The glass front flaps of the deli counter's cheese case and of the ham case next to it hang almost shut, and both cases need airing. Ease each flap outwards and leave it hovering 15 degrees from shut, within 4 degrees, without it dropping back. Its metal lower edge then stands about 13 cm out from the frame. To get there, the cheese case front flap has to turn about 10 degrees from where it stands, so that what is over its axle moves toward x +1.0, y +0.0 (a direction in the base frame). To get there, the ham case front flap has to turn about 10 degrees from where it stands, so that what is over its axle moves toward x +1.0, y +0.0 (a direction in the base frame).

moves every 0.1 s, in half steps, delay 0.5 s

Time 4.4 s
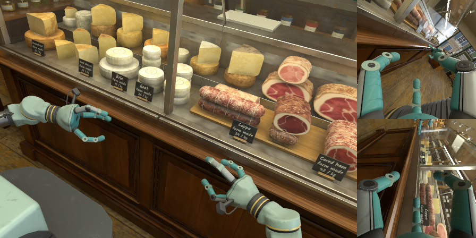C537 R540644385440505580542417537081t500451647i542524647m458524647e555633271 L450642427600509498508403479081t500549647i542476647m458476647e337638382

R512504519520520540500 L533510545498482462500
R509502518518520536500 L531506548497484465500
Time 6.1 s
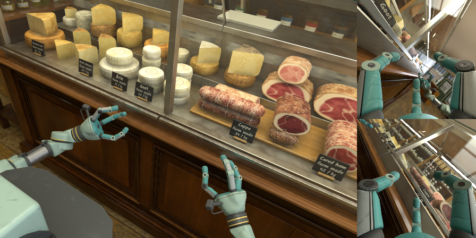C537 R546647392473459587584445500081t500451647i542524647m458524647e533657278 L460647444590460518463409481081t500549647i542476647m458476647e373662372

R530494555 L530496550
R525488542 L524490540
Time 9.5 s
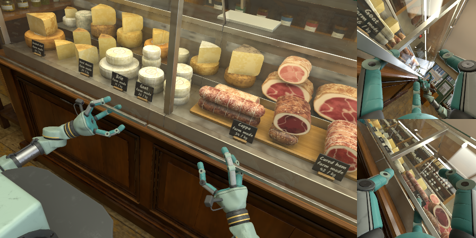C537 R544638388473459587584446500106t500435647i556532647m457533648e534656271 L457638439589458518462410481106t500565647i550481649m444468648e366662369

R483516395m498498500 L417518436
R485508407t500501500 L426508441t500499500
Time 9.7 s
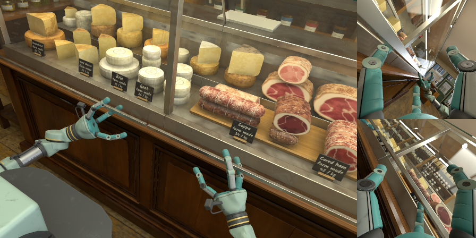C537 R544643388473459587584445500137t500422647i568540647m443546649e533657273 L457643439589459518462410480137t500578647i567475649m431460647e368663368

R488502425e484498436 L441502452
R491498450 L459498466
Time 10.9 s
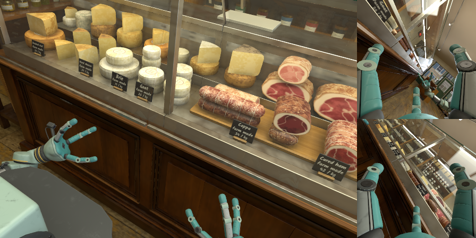C537 R540654360473460587584445500142t500418646i571541646m429541647e527658248 L435654422589459518463409480142t500582646i571459646m429459646e350665350

hold
hold
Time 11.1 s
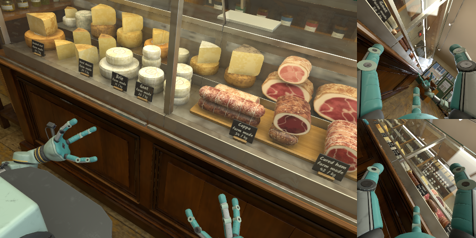C537 R540654360473460587584445500142t500418646i571541646m429541647e527658248 L435654422589459518462409480142t500582646i571459646m429459646e351665350

hold
hold
hold
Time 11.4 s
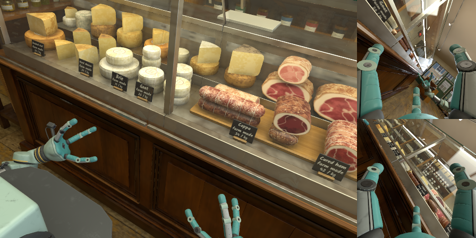C537 R540654360473460587584445500142t500418646i571541646m429541647e526658247 L435654422589459518462409480142t500582646i571459646m429459646e351665350

hold
hold
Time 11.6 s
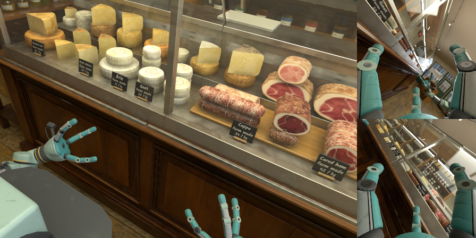C537 R540654360473460587584445500142t500418646i571541646m429541647e526658247 L435654422589459518462409480142t500582646i571459646m429459646e351665350

hold
hold
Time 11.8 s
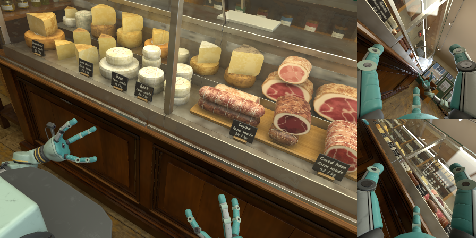C537 R540654360473460587584445500142t500418646i571541646m429541647e526658247 L435654422589459518462409480142t500582646i571459646m429459646e350665350

hold
hold
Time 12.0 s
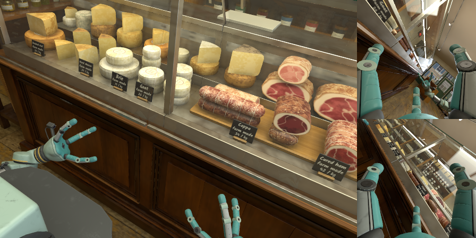C537 R540654360473460587584445500142t500418646i571541646m429541647e526658247 L435655422589459518462409480142t500582646i571459646m429459646e350665350

hold
hold
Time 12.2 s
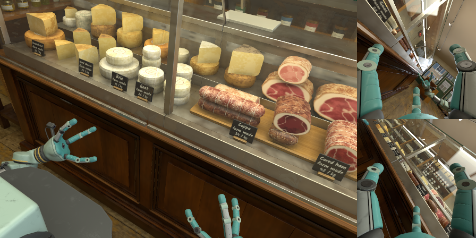C537 R540654360473460587584445500142t500418646i571541646m429541647e526658247 L435655422589459518462409480142t500582646i571459646m429459646e350665350

done
